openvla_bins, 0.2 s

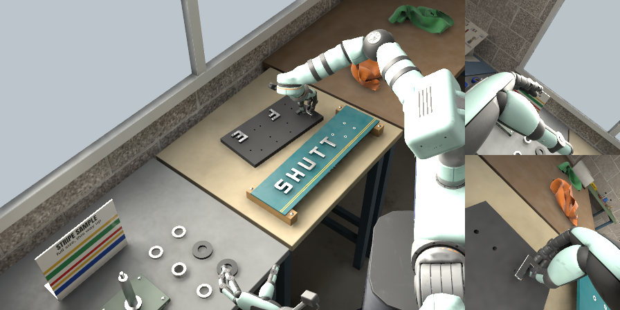R 252 -153 1873, 7 70 71, 75 -51 43, 5, tips 13 30 104, 18 48 105, 4 48 105. L 34 223 1065, -3 -60 80, 100 -5 0, 81, tips 13 10 103, 18 -89 104, 3 -89 105. Base. Camera 1292, -7 -69 -72

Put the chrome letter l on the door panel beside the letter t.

128 119 118 128 131 131 1 128 128 128 128 128 128 128 128 128 128 128 128 128 128 128 255 128 128 128 128 128 128 128 128 128 128 128 128
